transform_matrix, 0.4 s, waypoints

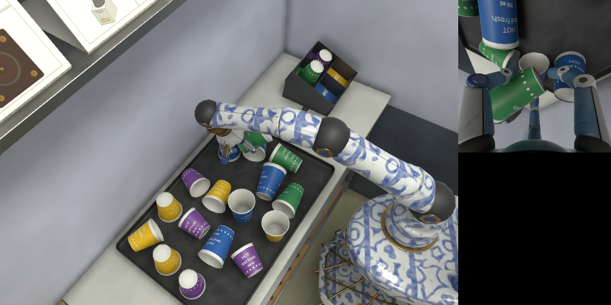R 583 -182 130, -30 -27 -91, 84 -54 -12, 58, tips 0 -40 147, 28 16 146, -34 19 147. Base. Camera 439 492 1111, 16 -54 -83, -98 -17 -7
matrix: 0.458 0.836 -0.303 0.583 0.801 -0.536 -0.267 -0.182 -0.386 -0.121 -0.915 0.130; gripper: 0.058; thumb: 0.000 -0.040 0.147; index: 0.028 0.016 0.146; middle: -0.034 0.019 0.147
base: 0.000 0.000 0.000

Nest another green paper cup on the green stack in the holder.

matrix: -0.014 0.887 -0.462 0.539 0.786 -0.276 -0.553 -0.225 -0.618 -0.371 -0.694 0.144; gripper: 0.059; thumb: 0.000 -0.038 0.146; index: 0.031 0.018 0.146; middle: -0.032 0.017 0.147
